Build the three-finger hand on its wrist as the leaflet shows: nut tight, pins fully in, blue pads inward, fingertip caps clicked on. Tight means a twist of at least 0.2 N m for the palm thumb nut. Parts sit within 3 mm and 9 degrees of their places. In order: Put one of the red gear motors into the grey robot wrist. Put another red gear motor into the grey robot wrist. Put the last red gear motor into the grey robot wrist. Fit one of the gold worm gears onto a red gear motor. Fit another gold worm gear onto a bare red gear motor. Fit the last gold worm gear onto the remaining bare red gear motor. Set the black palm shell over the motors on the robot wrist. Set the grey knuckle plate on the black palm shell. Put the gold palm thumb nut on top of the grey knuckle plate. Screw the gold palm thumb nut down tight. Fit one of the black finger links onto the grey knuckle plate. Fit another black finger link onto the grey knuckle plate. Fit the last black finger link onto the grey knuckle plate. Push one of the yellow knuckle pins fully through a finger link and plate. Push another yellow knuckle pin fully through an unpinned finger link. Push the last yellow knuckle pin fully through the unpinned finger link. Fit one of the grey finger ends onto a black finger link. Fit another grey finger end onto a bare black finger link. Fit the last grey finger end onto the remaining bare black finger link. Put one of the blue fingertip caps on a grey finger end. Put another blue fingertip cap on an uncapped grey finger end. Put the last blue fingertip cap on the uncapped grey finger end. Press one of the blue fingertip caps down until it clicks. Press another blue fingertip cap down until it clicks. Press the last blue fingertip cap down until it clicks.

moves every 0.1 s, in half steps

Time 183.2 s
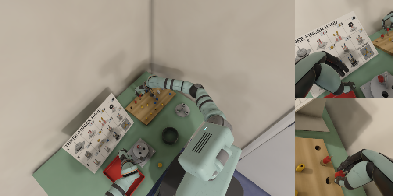C559 R482809440500600500401499517009t513529604i520551605m505550605e572752410 L470783324520591536577508437024t513479604i518442605m504442605e446731228

R500442458
R500436439500496500500
R499436423499494498500
R498436414497494499500
R497438408498494501500
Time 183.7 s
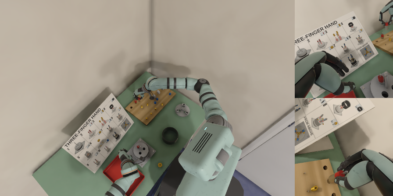C559 R482792421499600501401499513009t513529604i520551605m505550605e578744414 L470783324520591536577508437024t513479604i518442605m504442605e446731228

R495444404498492501500
R493450401499492498500
R492452399499492498500
R492456399497492499500
R492460397497492499500
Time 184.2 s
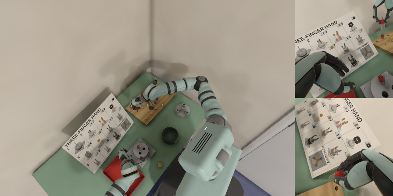C559 R480780395500600500400500506009t513529604i520551605m505550605e575739414 L470783324520591536577508437024t513479604i518442605m504442605e446731228

R491464395500492500500t500510497
R492468397500492500500
R491474395497492499500
R492482392497492499500
R495490393500494500500
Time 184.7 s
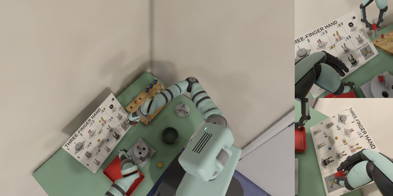C559 R477774365500600500400500499009t512529604i520550605m505550605e561737411 L470783324520591536577508437024t513479604i518442605m504442605e446731228

R497500393500494500500
R502516397500492500500
R508532403500492500500
R519552417498494501500
R527570434498494501500
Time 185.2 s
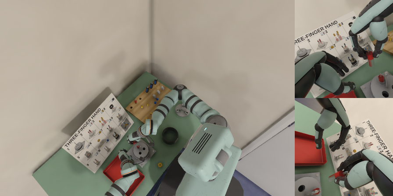C559 R479784340500600500400500493009t512529604i520550605m505550605e546744403 L470783324520591536577508437024t513479604i518442605m504442605e446731228

R532574457
R533570477500496500500
R529558489
R521542496
R513528499
